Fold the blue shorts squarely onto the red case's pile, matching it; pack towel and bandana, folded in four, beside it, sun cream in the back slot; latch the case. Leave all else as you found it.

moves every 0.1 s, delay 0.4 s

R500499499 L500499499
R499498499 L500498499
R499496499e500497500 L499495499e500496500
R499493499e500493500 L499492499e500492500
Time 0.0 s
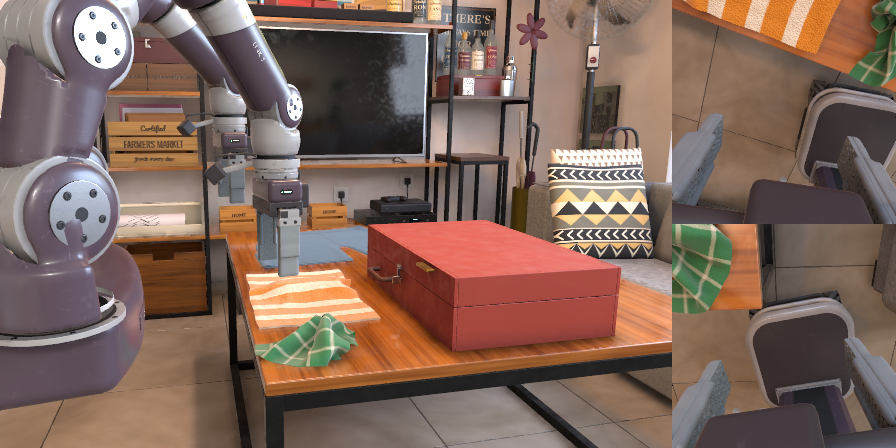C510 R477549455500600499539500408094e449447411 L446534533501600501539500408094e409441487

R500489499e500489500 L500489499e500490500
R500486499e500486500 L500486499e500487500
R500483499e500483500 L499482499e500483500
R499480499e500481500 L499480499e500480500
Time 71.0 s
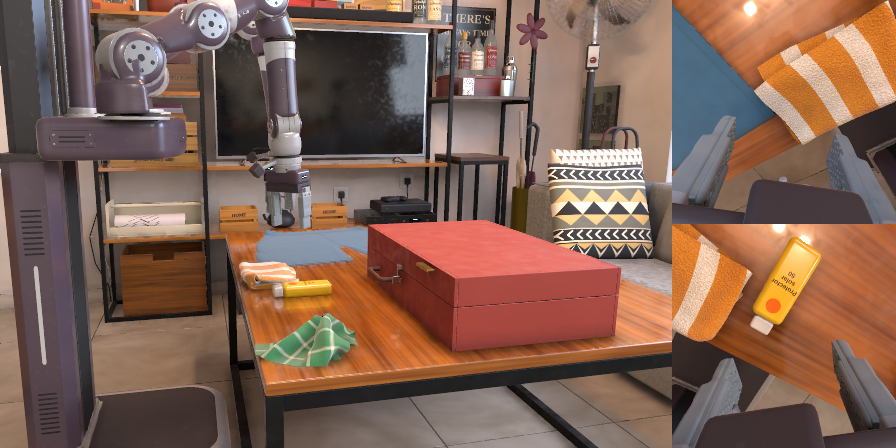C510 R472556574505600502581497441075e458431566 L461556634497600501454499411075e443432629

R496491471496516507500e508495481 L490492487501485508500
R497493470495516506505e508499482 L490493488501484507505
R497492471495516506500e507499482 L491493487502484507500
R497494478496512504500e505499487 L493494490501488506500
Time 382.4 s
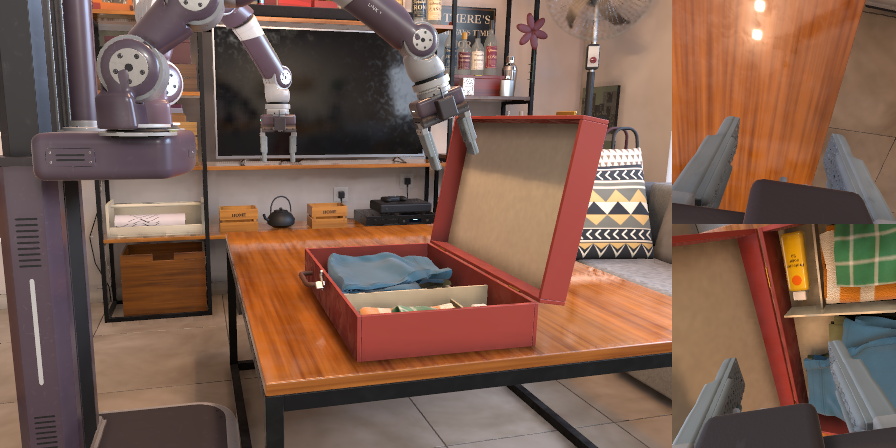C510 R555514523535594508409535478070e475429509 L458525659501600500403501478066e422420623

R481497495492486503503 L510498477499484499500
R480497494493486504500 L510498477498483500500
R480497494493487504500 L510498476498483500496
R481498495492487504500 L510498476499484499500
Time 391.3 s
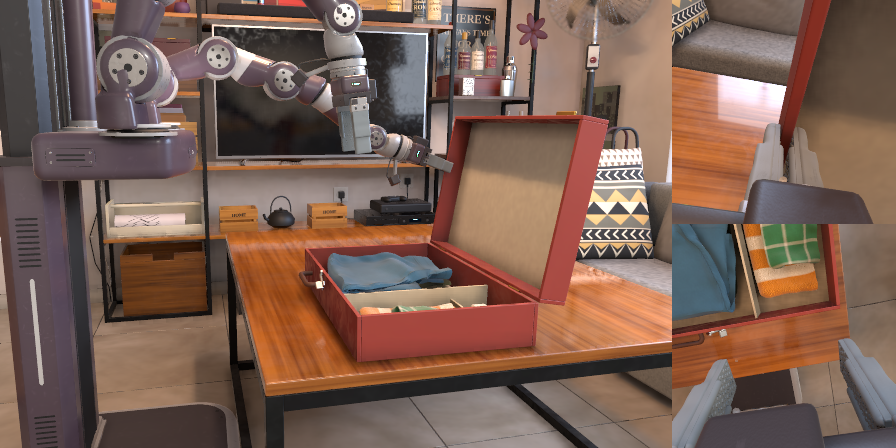C510 R507509511512599502523499403085e448407504 L577526635592535520522500402008e465472609

hold
hold
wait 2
L492497498501500498500
L485496496501500496500
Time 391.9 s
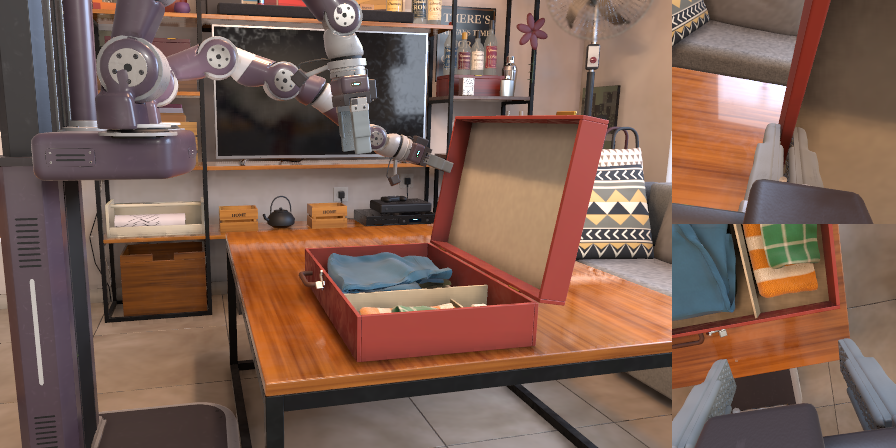C510 R507509511512599502523499403085e448407504 L577526635592535520522500402008e465472609

L482495495501500496500
L482496495501500498500
L482496495501500498500
L482497495501500497500
L482497495501500497500
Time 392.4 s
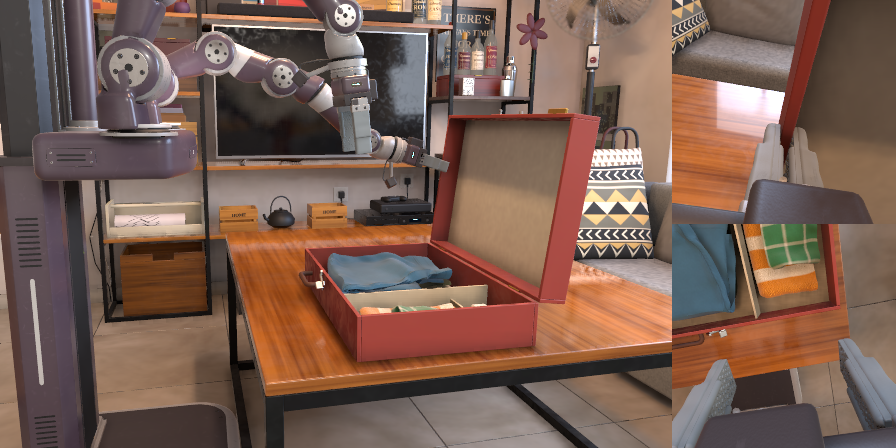C510 R507509511512599502523499403085e448407504 L573525635594529521522500402008e463470609

L483498495501500498500
L483498495501500498490
L482498495501500497500
L482499494501500497500
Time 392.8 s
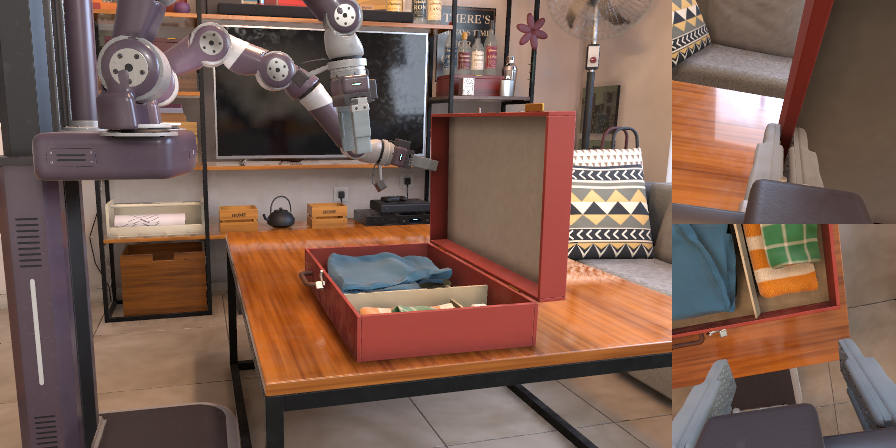C510 R507509511512599502523499403085e448407504 L565524633595522521522500402008e460466608

L483499494501500496500
L483500494501501496500
L483500494501501496500
L484500494501501496500
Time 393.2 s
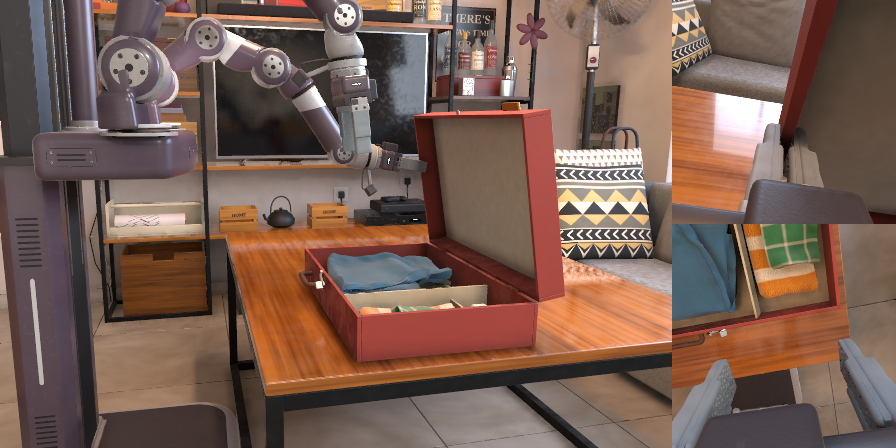C510 R507509512512599502523499403085e448407504 L558525631596516522522500402008e457464608

L485501494501501496500
L490499495
L495498496
hold
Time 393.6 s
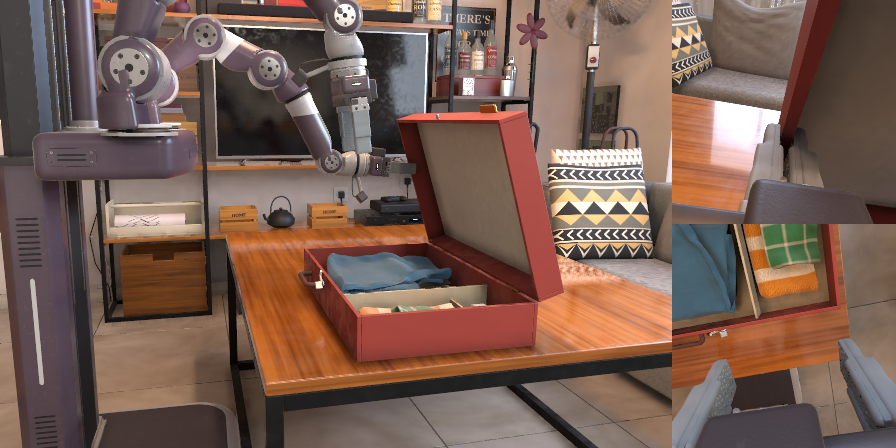C510 R507509512512599502523499403085e448406504 L550526630597507522522500402007e455466607

hold
L495498497500501499500
L491499497500501498500
L490500497500501498500
L490500497500501499500
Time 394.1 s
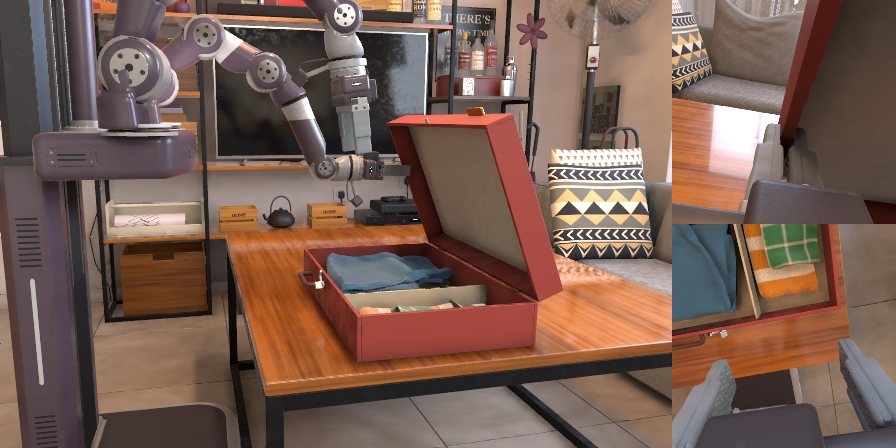C510 R507509512512599502523499403085e448406504 L548527629597504522522500402008e454467607

L490500497500501498500
L490500497500501498500
L491500497500501498500
L491501497500501498500
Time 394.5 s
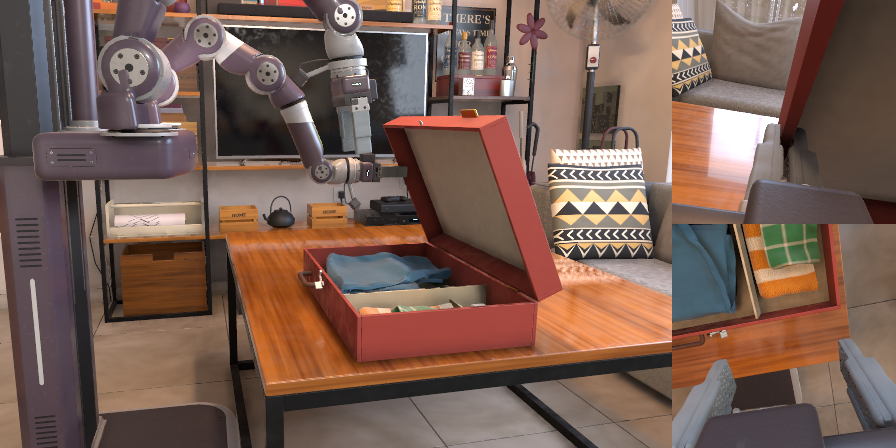C510 R507509511512599502523499403085e448407504 L545528629598501522522500402008e454468607

L491501497500501498500
L491502497500501499500
L490502496500501499500
L490502496500501498500
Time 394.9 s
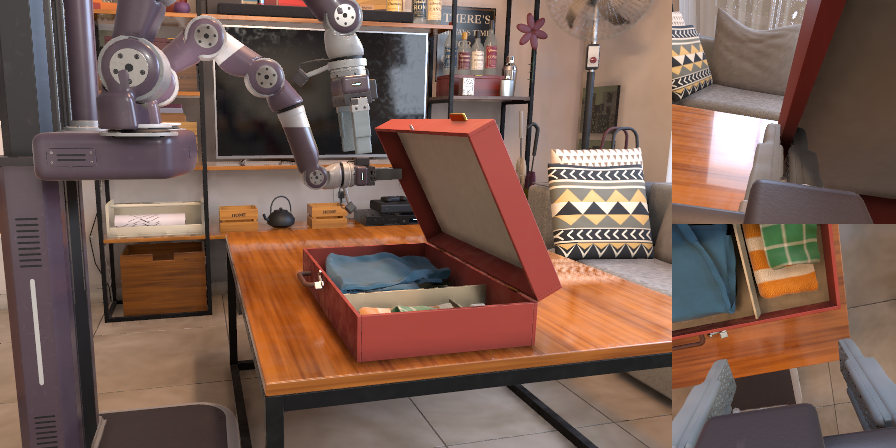C510 R507509511512599502523499403085e448406504 L542529628597497522522500403008e453470607

L491502497500501498500
L491502497500501499500
L491503497500501499500
L491503497500502498500
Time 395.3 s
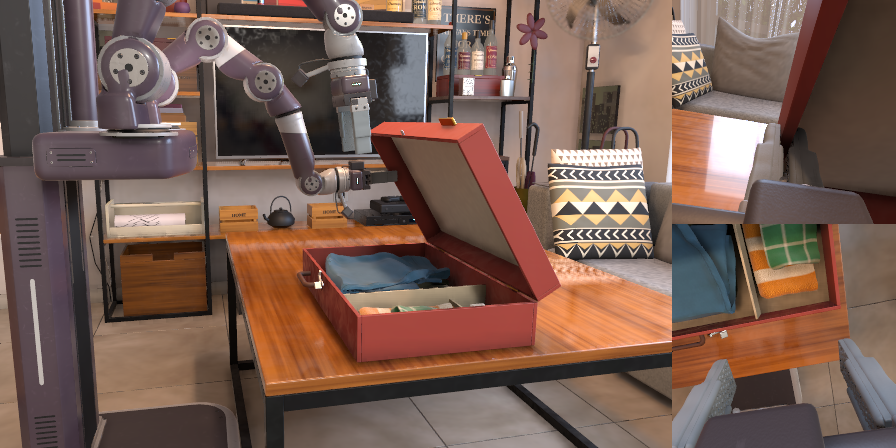C510 R507509511512599502523499403085e448407504 L539531628597493522522500403008e453473607

L491503497500502498500
L491503497500501498500
L491504496500501499500
L491504496500501499500
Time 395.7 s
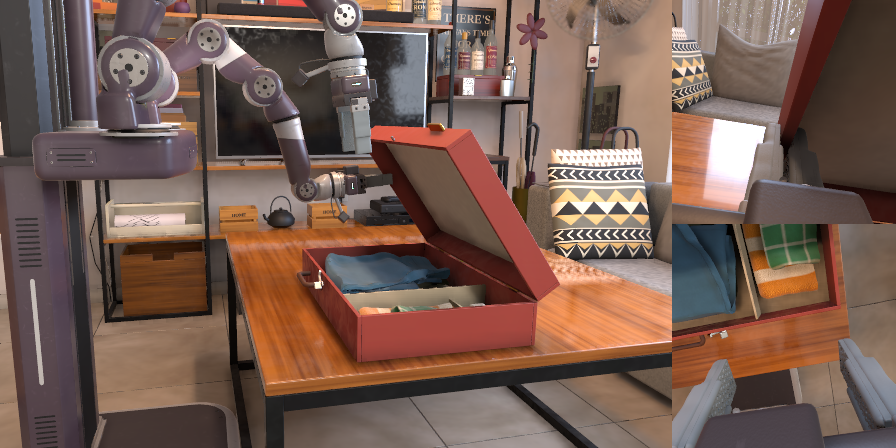C510 R507509511512599502523499403085e448407504 L535533627597489522523500403008e452476607

L491504496500501499500
L492504497500502499500
L492505497500502499500
L491505497500501498500
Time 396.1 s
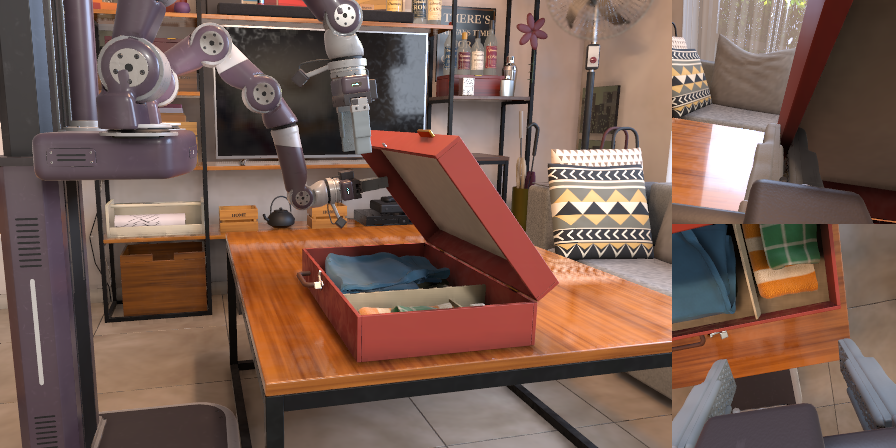C510 R507509511512599502523499403085e448407504 L532534626596484522523500403008e452480607

L490506496500501498500
L490507496500502498500
L493505497
hold
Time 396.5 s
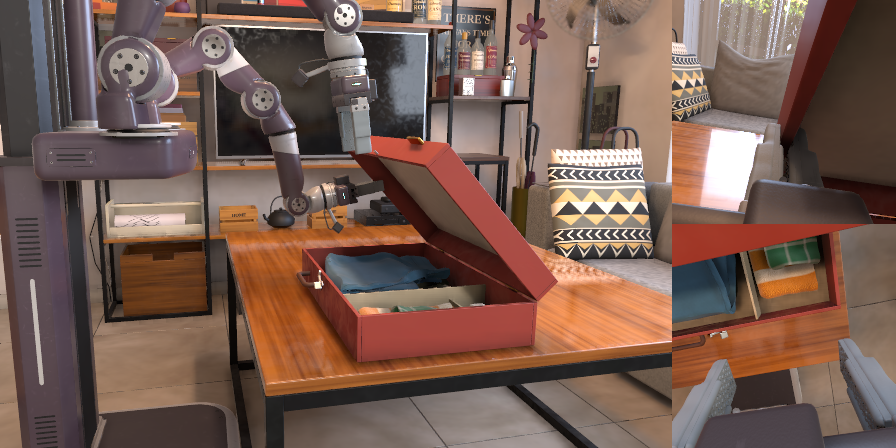C510 R507509511512599502523499403085e448407504 L529537625595480522523500403008e451485607

hold
hold
R507498502
R516497505499500501497
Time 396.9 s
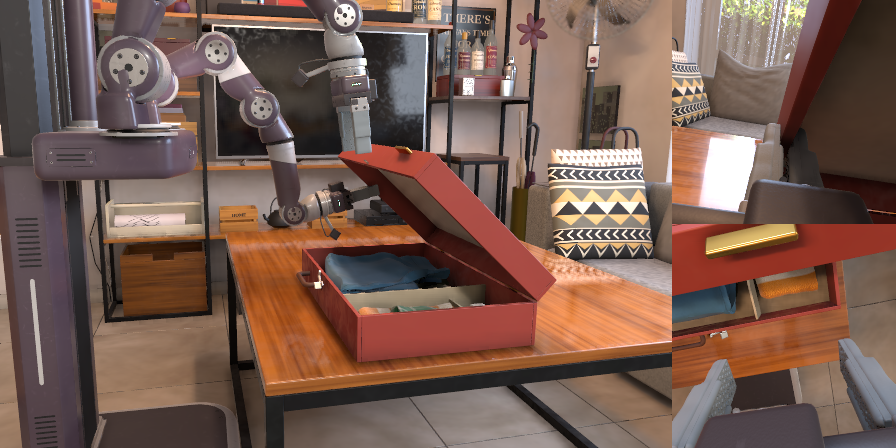C510 R507509511512599502523499403085e448407504 L527539625595476522523500403008e450488607

R519497506
R518497506500500501500
R518497506500500501500
R518497506500499501500
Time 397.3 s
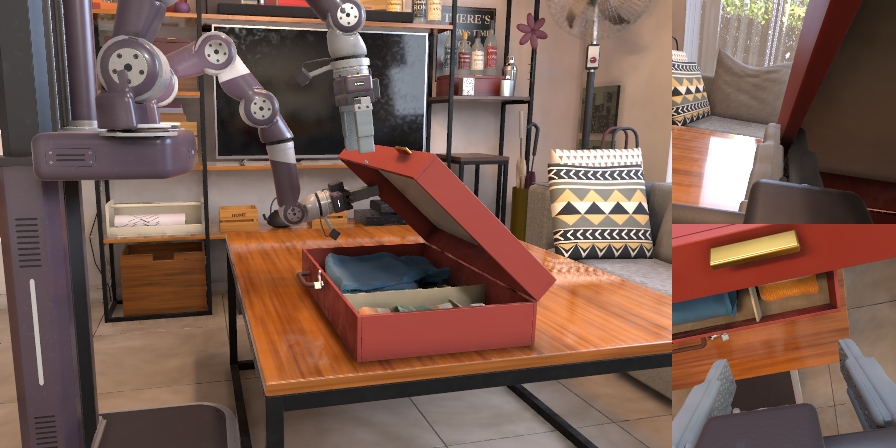C510 R510509512511599502522499403085e449407504 L527539625595477522523500403007e450488607

R513499504
R509500502
R507500501
R507501501
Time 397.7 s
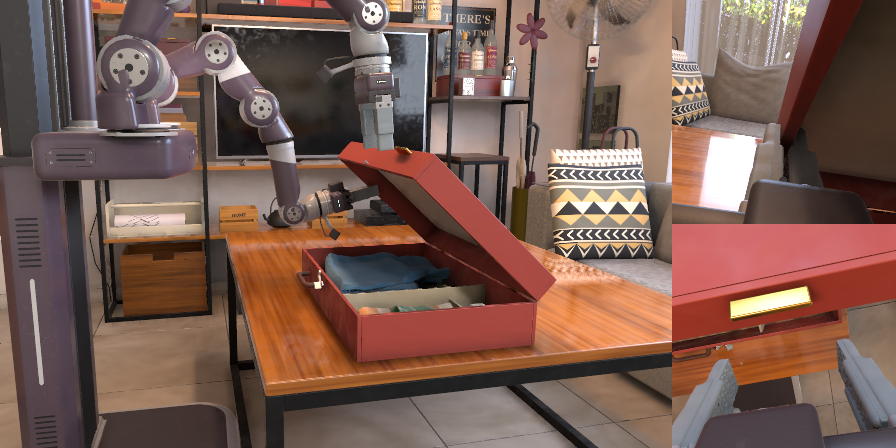C510 R519508515509600501523499403082e456411506 L527539625595477522523500403007e450488607

R508501502
R507501502
R507500501
R506500501
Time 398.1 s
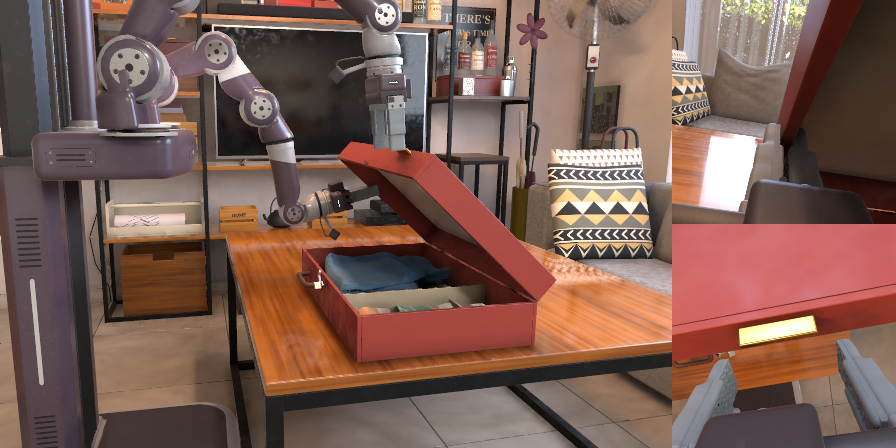C510 R523508516508600501523499403082e460414507 L527540625595477522523500403007e450488607

R504500501
hold
hold
hold
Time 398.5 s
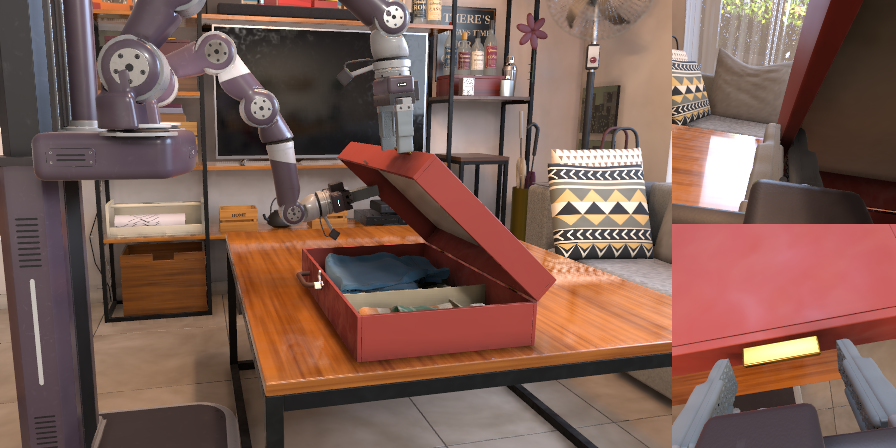C510 R527509517508600501523499403082e463416507 L527540625595477522523500403007e450488607

hold
R498500499500500500494
R498501499500500500490
R498502499
R497502499
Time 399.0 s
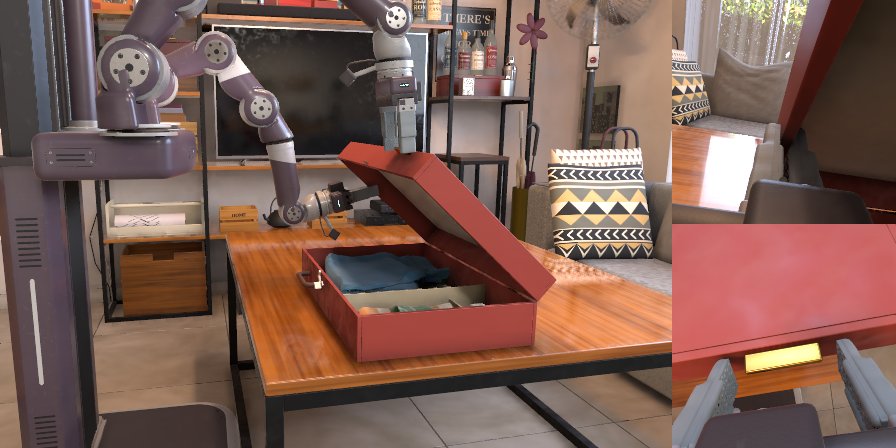C510 R528509517508600501523499403082e464417507 L526540625595477522523500403007e450488607

hold
R499499499
R499499499500501500492
hold
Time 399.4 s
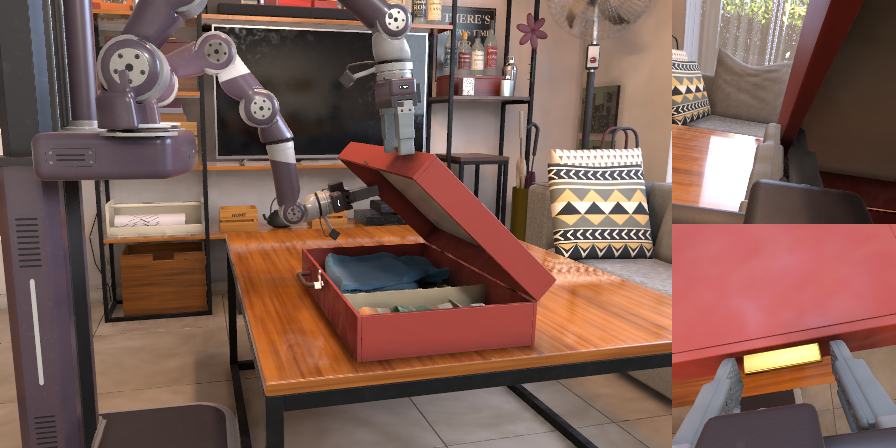C510 R527510517508600501523499403072e464417507 L526540625595477522523500403007e450488607

hold
R499499500500499500492
hold
R500499498500500500500
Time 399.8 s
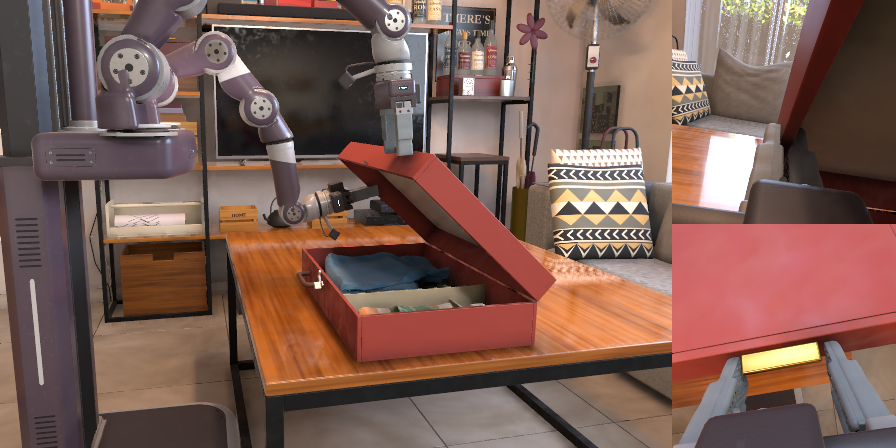C510 R527511517508600501522499403064e464417507 L526540625595477522523500403007e450488607

R500499498500500500490
R500499498500500500490
R500499498500500500490
hold
